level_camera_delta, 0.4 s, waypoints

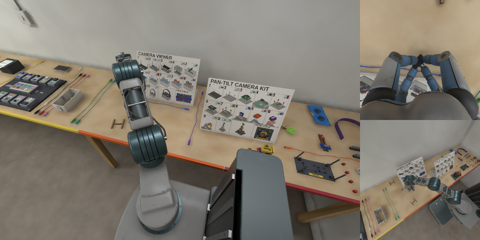R -287 696 746, 0 100 0, -61 0 79, 18, tips 0 -20 156, 23 0 157, 0 17 155, -22 0 157. Base. Head -74 50. Camera 750, 0 77 64, 100 0 0

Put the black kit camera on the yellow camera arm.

R531393480500548500485t500507497i486500493m500492496r515500493 B500500500
